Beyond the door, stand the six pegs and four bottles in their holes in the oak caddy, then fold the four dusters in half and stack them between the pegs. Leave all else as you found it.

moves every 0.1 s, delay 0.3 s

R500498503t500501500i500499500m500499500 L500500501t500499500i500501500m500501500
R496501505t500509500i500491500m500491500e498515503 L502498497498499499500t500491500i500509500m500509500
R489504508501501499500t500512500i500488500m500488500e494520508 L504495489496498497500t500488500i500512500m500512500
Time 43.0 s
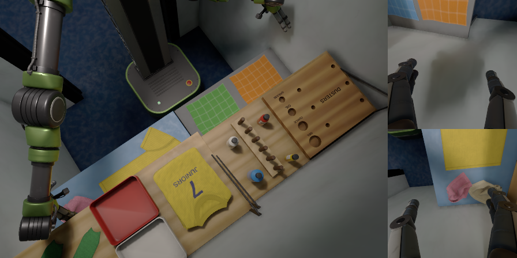C579 R371752232500600500557500418126t500425646i512574647m488574647e390669299 L590777437547588492451533581126t500575645i512426647m488426647e492740453

R478510514501503498500t500511499i500489499m500489499 L506489477492496494500t500489500i500511500m500511500
R467515519502504498500t500510499i500490499m500490499e480517510 L508484464489495491500t500489500i500511500m500511500
R459520524502504497500t500511500i500489500m500489500e476514511 L508479456486493490500t500489500i500511500m500511500
R457522527502504497500t500512500i500488500m500488500 L507477454484492490500t500489500i500511500m500511500
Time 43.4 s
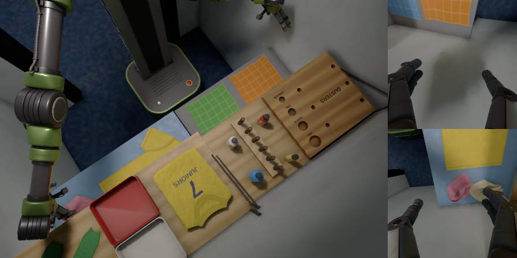C579 R368753233501600501556500417108t500437646i512562647m488562647e389674301 L592776433550586490451538578109t500564646i512438647m488438647e493740453

R466528528501501496500t500512500i500488500m500488500 L506477456482491492500t500489500i500511500m500511500
R480535526501496495500t500512500i500488500m500488500 L504477459482491493500t500489500i500511500m500511500
R495541522499491495500t500502500i500499500m500499500 L504477464482490494500t500489500i500511500m500511500
R505541517496487496500t500511500i500492500m500492500 L503477468483489495500t500489500i500511500m500511500
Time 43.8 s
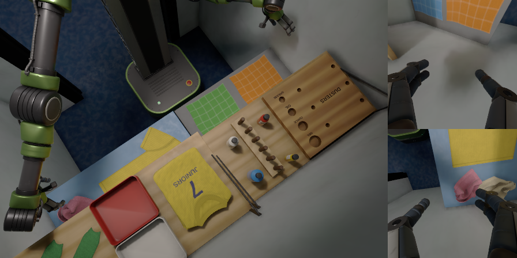C579 R354761240505600503553500415080t500451645i512548647m488548647e380680305 L594769418561577482449555566082t500550646i512451647m488451647e494740452

R509538513493484497500t500504500i500496500m500496500 L503477473483489496500t500489500i500512500m500512500
R510531510491483498500t500510499i500492500m500492500 L502478475483488497500t500488500i500512500m500512500
R510524509490483499500t500522495i500482497m500482497 L500478478483488498500t500495499i500504499m500504499
R510519510489483500500t500499500i500499500m500499500 L499478479482488499500t500484495i500512497m500512497
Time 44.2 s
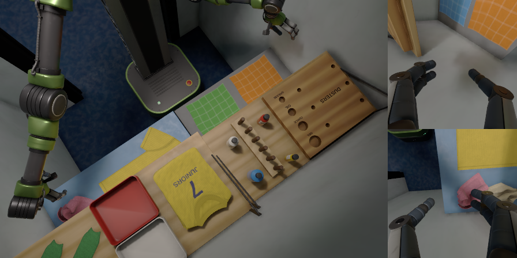C579 R354775246510600501563495422062t500461646i512540647m488540647e381696313 L596761406568569476446570548055t500537646i512464647m488464647e496739451

R512517513490483500500 L498478480482488501500t500496499i500503499m500503499
R513516517491483501500 L498478480483488501500t500486496i500511498m500511498
R516516523493482501500i500504500m500504500 L496479481483488502500t500503502i500498501m500498501
R517517529495481502500i500502500m500502500 L495479481483488503500t500505502i500498501m500498501
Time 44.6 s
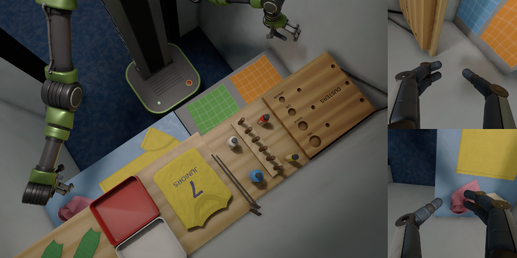C579 R357782249511599492577486437051t500466645i512534646m488534646e385712325 L596754398573563473443578525031t500523643i512475645m488475645e497739450

R520517533496481502500 L493479482483488504500
R521516535497481502500 L493479483483489505500
R524514535498481501500 L491480483483489506500
R525512535499481502500 L490480484483489507500
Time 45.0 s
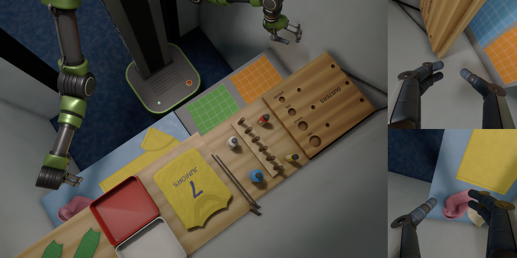C579 R363788257512599488588484456060t500461645i512538646m488538646e390725340 L594747392575560472438579502034t500526645i512475646m488475646e499739449

R526510535499481502500 L489481484484489508500
R526509535499480502500 L488481485484490508500
R526507535500480502500 L487482485484490509500
R525505535500480503500 L485481486484490510500
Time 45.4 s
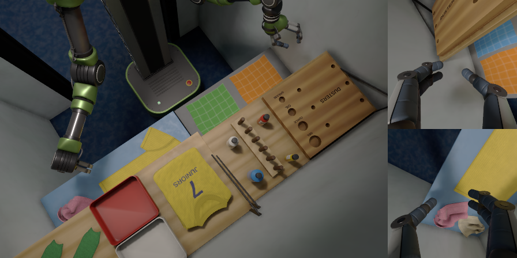C579 R370792268512599489596485476060t500461645i512538646m488538646e395733355 L591740386575559470434572479035t500527645i512475646m488475646e500739447

R524504535500481503500 L484482486485490511500
R523503535500481503500 L483482487486491512500
R523502535501481503500 L482482488486492512500
R522501536501481504500 L481483488486492513500
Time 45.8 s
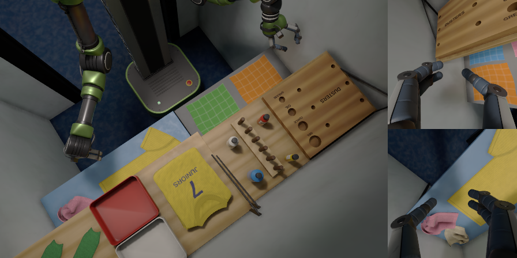C579 R379795279511599492599488499060t500461645i512538646m488538646e399737370 L586734380572562469431559459035t500527645i512475646m488475646e501739446

R520500535501481504500 L480483489486492514500
R519499536501481504500 L479483489487492515500
R517497535502481504500 L478482490487493515500
R516497535502481504500 L476482490488494516500
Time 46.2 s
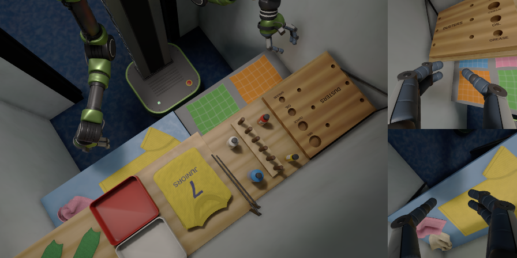C579 R386795291509599495598493520060t500461645i512538646m488538646e401739384 L580729376566567465428541444035t500527645i512475646m488475646e503739445

R515496535502481504500 L475482491488495516500
R513495535502481504500 L474482492489495517500
R511495531501483504500 L476484494490496515500
R508495526501486504500 L480486495492497513500
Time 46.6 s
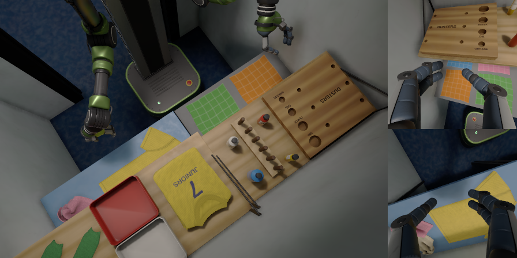C579 R392794302504600498591497541060t500461645i512538646m488538646e401739397 L573723372556572460428520434035t500527645i512475646m488474646e504738444

R505497517501491502500 L486491497495498509500
R502498510501495501500 L492495499
hold
hold
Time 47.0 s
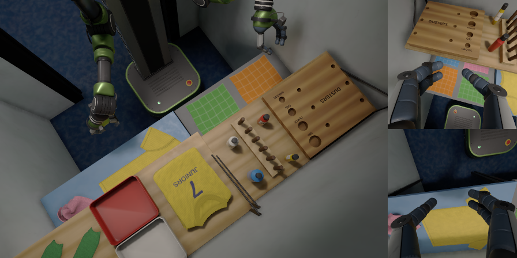C579 R395793311500600500583500556060t500461645i512538646m488538646e399738407 L566719370547576455429502430035t500527645i512475646m488474646e505738443

hold
hold
hold
hold
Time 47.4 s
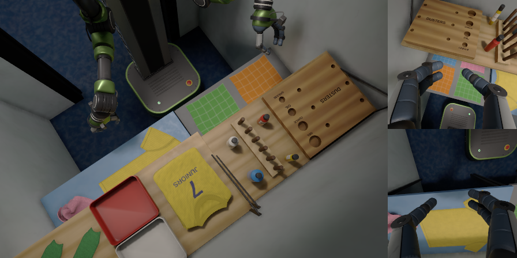C579 R395793312500600500582500557060t500461645i512538646m488538646e399738408 L565718370545577455429500429035t500527645i512474646m488474646e505738443

L499499502
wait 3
B501500500
B509500500
B523500500
R501500500 B536500500
B543500499
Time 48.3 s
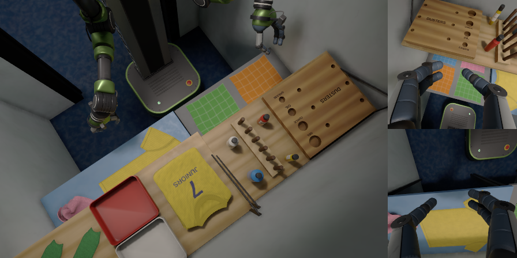C579 R395793312500600500582500557060t500461645i512538646m488538646e400738407 L565718370545577455429500430035t500527645i512474646m488474646e506738442

B542500499
B533500500
B517500500
hold
